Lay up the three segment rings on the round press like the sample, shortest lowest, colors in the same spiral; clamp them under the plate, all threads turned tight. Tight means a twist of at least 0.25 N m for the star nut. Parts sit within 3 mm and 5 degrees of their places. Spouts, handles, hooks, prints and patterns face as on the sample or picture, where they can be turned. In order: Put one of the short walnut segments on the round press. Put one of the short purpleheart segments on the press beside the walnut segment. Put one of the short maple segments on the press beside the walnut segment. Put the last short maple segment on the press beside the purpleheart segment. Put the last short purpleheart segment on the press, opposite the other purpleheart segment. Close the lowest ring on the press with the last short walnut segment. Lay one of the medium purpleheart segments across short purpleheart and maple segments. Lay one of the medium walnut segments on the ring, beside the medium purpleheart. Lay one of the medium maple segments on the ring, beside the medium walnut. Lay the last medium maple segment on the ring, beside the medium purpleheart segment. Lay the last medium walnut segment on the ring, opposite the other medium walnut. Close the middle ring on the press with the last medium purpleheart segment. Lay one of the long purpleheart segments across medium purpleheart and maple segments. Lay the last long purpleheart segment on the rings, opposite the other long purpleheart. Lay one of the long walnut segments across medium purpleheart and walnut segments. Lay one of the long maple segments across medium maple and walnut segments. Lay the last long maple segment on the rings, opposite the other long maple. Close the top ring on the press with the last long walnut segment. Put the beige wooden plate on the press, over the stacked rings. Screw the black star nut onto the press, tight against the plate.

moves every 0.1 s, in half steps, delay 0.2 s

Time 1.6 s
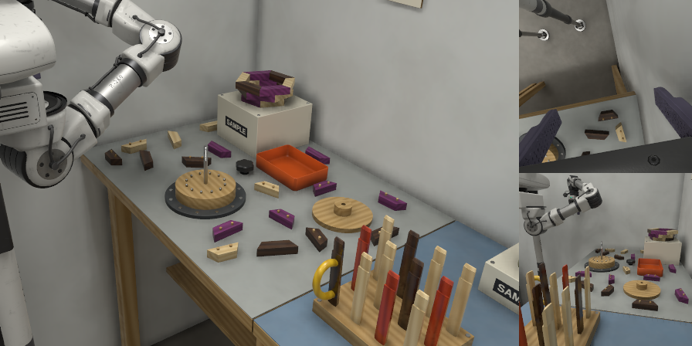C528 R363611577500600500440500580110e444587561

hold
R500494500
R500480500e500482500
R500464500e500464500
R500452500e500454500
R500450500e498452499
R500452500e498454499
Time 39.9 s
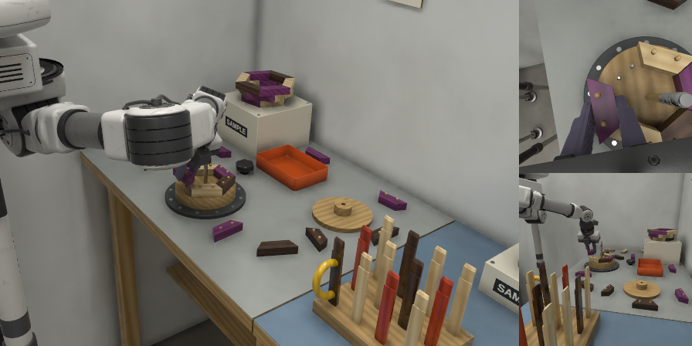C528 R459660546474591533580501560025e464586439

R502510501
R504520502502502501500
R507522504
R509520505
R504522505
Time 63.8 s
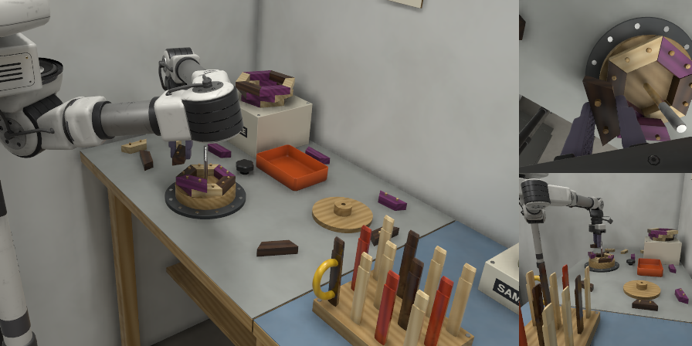C528 R455654557499600499600501496025e481589471

hold
hold
R500502500
R502512501
R504522502501500498500
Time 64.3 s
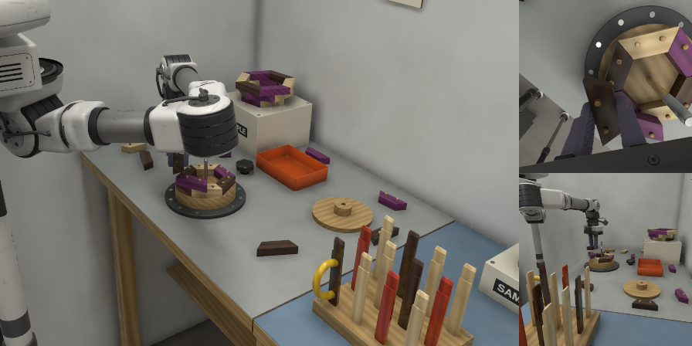C528 R455656551499600499599501512025e479592465

R507522504
R510520503
R506522501
R502524501
R500516500
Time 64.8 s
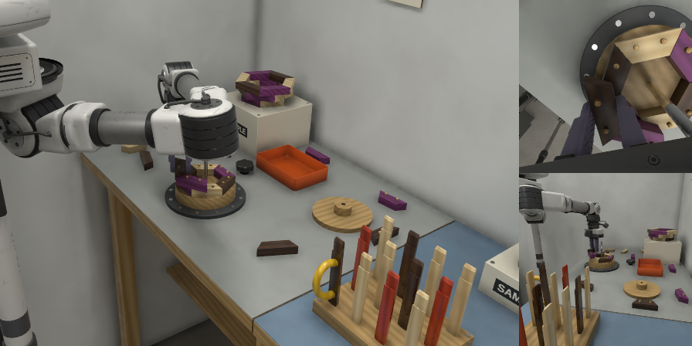C528 R456660552500600500599500512025e480594466

R500506500
hold
hold
R500500500
hold
hold
hold
R500500500500500500512
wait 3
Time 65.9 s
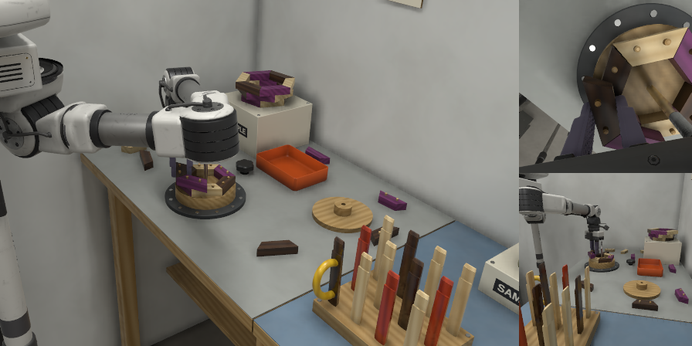C528 R456663552500600500599500512025e480595466

hold
hold
R501490503
R501464507502504501500
R498442521506512501500
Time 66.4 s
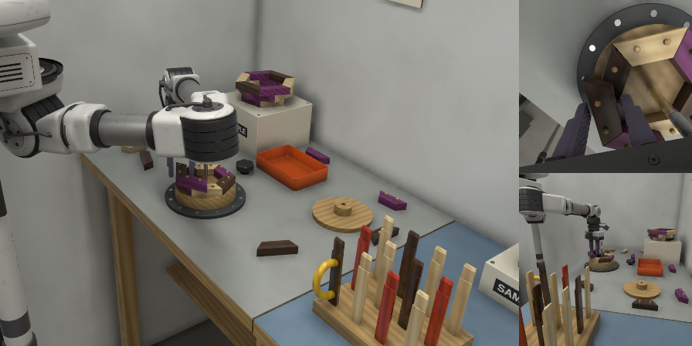C528 R456663552500600500599500512037e480595466

R497434546513522500500
R494436569518528500503
R494442582518532500500
R493448587518532500500
R494450589519530498500
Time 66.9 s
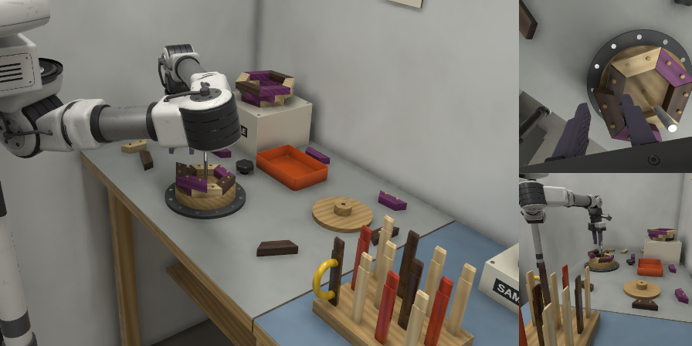C528 R456649561500600508600500498037e480590470

R494452589520530497500
R494454589518532496500
R496458590519532494500
R495458592519530494500
R497460593518530491500
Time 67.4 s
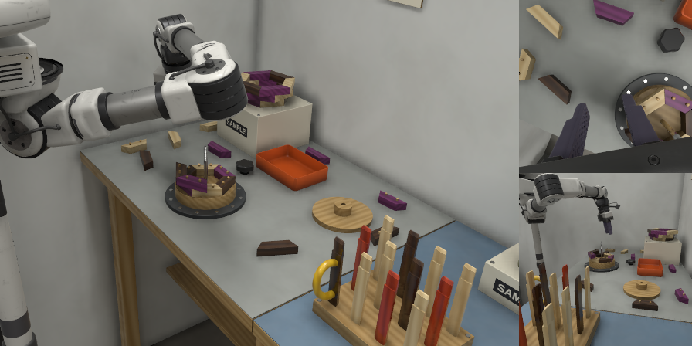C528 R454636584507597523595501470040e482582486

R497462593516530490500e493496587
R495464592516532490500e492504590
R497466593516532490500e484502591
R498468591515532488500e478504595
R497472593514530487500e470500597
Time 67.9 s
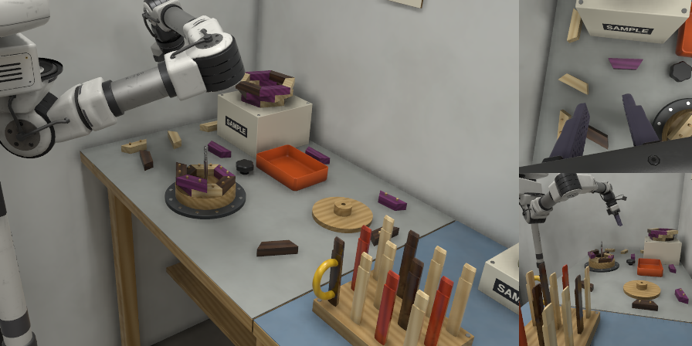C528 R453625609522591534583501444040e479577508

R496482590514528487500
R497492580511526488500
R498500560510520489500
R500502531505510494500
hold
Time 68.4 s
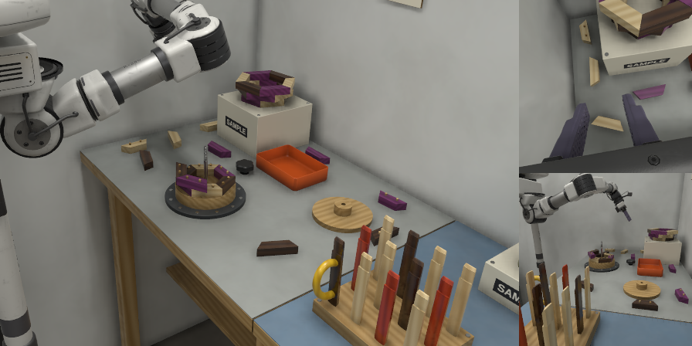C528 R453619633541584536565501424040e471576533

hold
hold
B502498500
B509492500
B521483500
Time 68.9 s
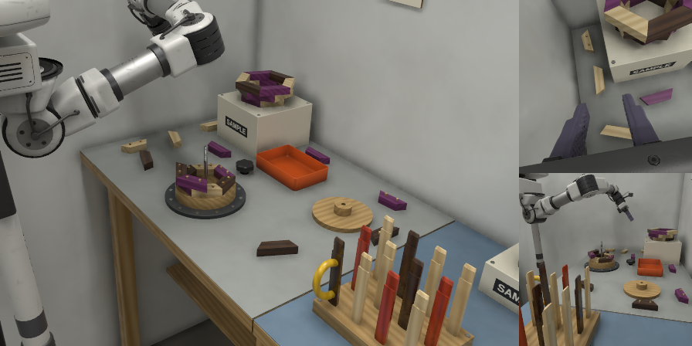C528 R453619637545582536561501421040e469576537

B532474500
B539468500
B542466500
B539468500
B532473500
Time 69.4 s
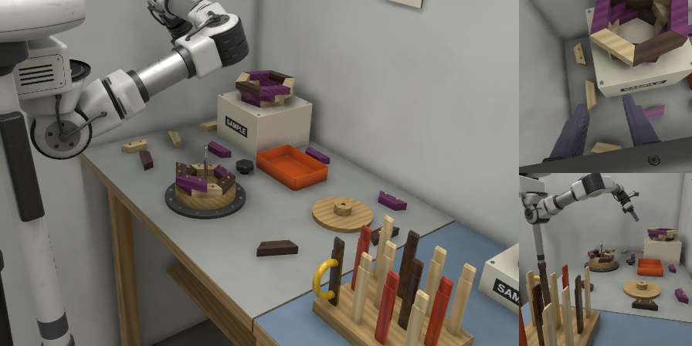C528 R468619636545582536561501421040e484576536

B522482500
B510492500
hold
hold
hold
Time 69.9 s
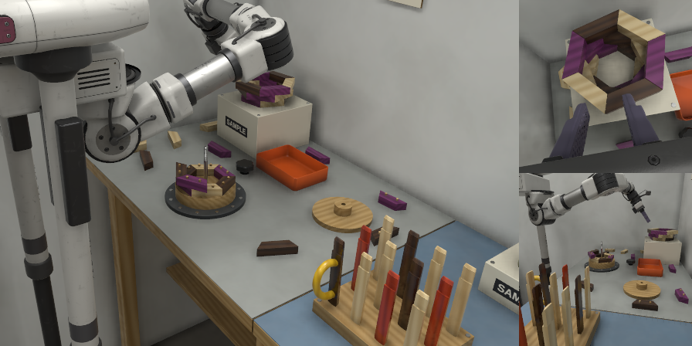C528 R488620635544582536562501421040e504576535

hold
hold
hold
R505494530
R512490565
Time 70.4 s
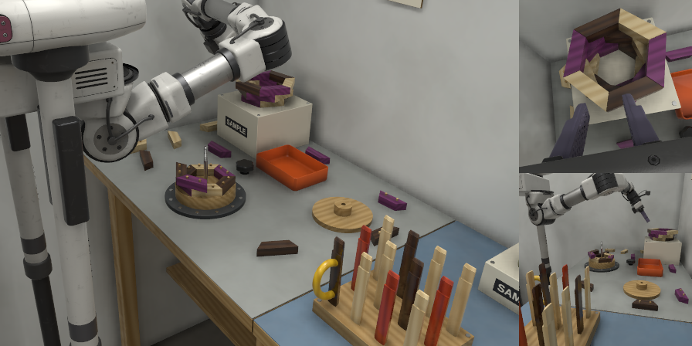C528 R487619635545582536562501421040e503576535

R516492591
R519494602500502500500
R520502605
R519514607
R519536602501500498500
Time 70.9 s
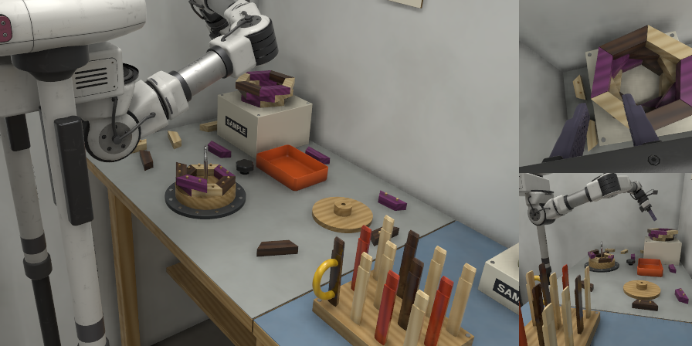C528 R490617653544582536561501421040e495578548

R516556591
R514576573501500498500
R510592555
R508602538
R503604524
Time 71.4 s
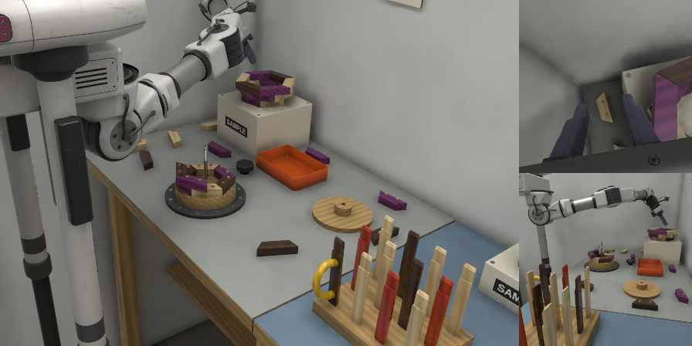C528 R495628677545582535561501420040e477589567

R503592513500502500500
R503574504
R499542502
R500514500
hold
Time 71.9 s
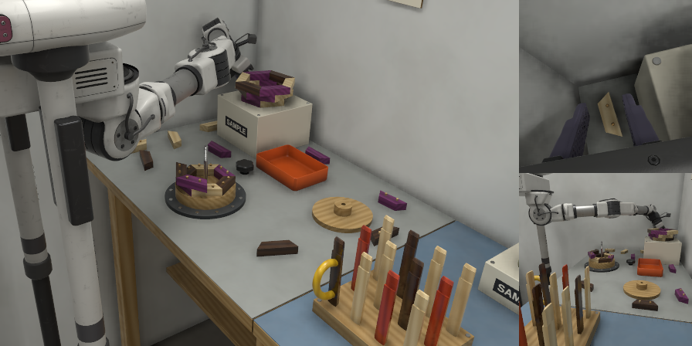C528 R496652683545582535560501420040e471602573

hold
R494508503501498498500
R490520506
R491540504
R496558503
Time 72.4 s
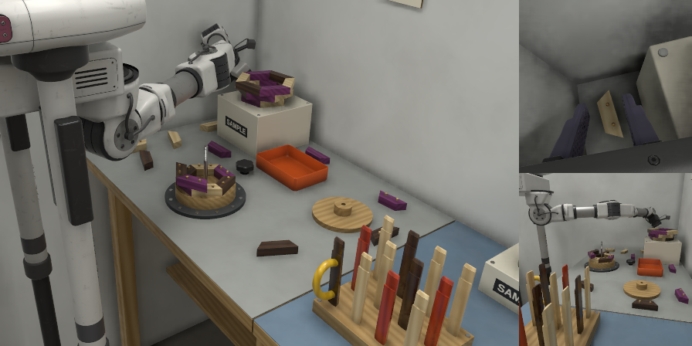C528 R496655684545582536560501420040e471604573

R500570500
R500568500
R500556500
R498540499
R498522499
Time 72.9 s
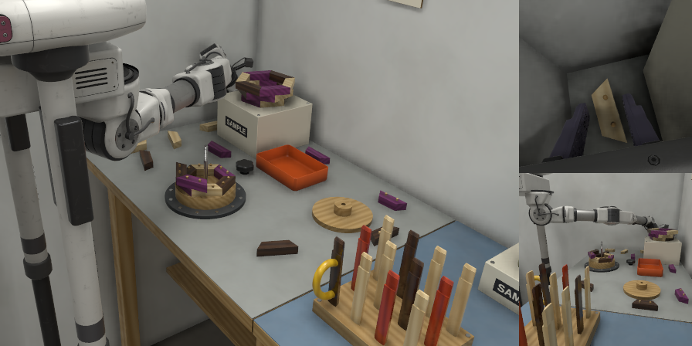C528 R495671685545582536560501420040e469611574

hold
hold
R500500500500500500460
hold
hold
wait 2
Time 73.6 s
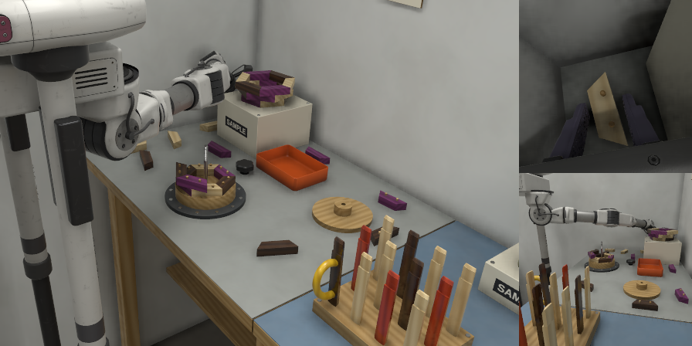C528 R495675685545582536560501420040e468614574

hold
R501494498
R502464501
R502428501
R499400502
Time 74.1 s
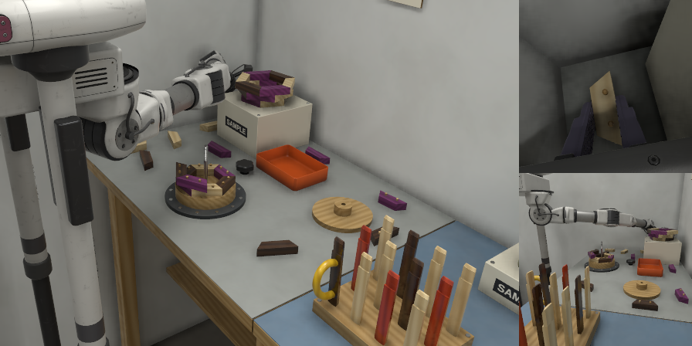C528 R495674684545582536560501420025e468614574

R500390500
R500392500500494500500
R500400500500488500500
R495414497500476500500
R488428492499466502500
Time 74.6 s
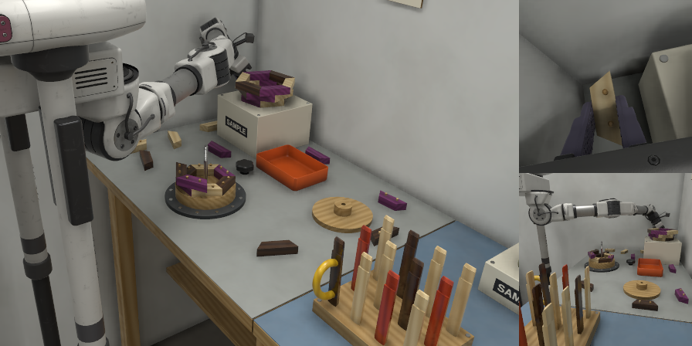C528 R495647684544581537563501422025e471601573

R485440481499462502500
R481446472502460501500
R475452465502460501500
R474456459499460502500
R472462454499460502500
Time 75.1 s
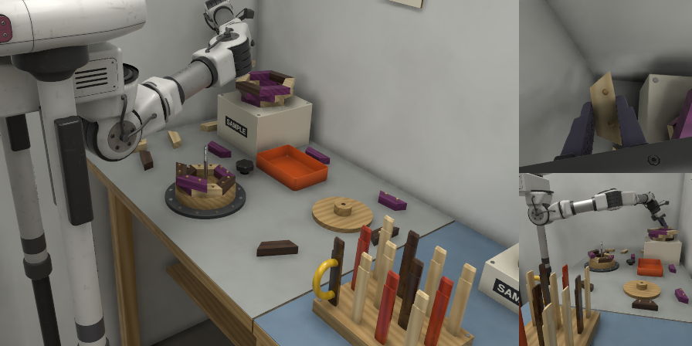C528 R491630679531581550584501446025e484591563

R472468450499460502500
R471472447499460502500
R469476446499460502500
R470480444501460503500
R471484442501460503500
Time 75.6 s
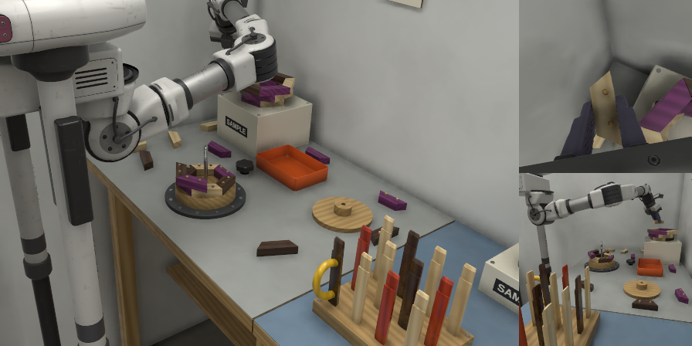C528 R483621666511581557598501480025e498587548

R472486441499460502500
R471488438499460502500
R471490438499460502500
R472492436499460502500
R475494435499460502500
